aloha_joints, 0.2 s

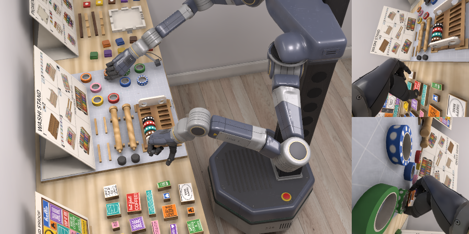R joints 45 58 -93 75 22 -24 -22, 678 -191 27, 72 -35 -60, 44 90 0, 28, tips 15 17 124, 15 75 126, 6 43 74, -10 40 66, -21 39 59. L joints 77 72 -74 97 75 -66 -33, 521 369 162, 22 26 -94, -75 66 0, 34, tips 15 -13 124, 15 -80 126, 6 -44 74, -10 -40 66, -21 -39 60. Torso joints 545. Base. Camera 567 1299 1476, -7 -64 -77, -99 13 -2
[1.344, 1.259, -1.291, 1.688, 1.304, -1.151, -0.582, 0.35, 0.015, -0.013, 0.124, 0.015, -0.080, 0.126, 0.006, -0.044, 0.074, -0.010, -0.040, 0.066, -0.021, -0.039, 0.060, 0.780, 1.019, -1.622, 1.303, 0.387, -0.413, -0.390, 0.29, 0.015, 0.017, 0.124, 0.015, 0.075, 0.126, 0.006, 0.043, 0.074, -0.010, 0.040, 0.066, -0.021, 0.039, 0.059, 0.545, 0.000, 0.000, 0.000]

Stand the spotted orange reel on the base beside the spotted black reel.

[1.344, 1.258, -1.291, 1.689, 1.304, -1.151, -0.582, 0.35, 0.015, -0.013, 0.124, 0.015, -0.081, 0.126, 0.006, -0.043, 0.074, -0.010, -0.040, 0.066, -0.021, -0.039, 0.060, 0.780, 1.048, -1.618, 1.330, 0.434, -0.450, -0.380, 0.13, 0.015, 0.021, 0.124, 0.015, 0.070, 0.125, 0.006, 0.043, 0.074, -0.010, 0.040, 0.065, -0.021, 0.039, 0.059, 0.545, 0.000, 0.000, 0.000]
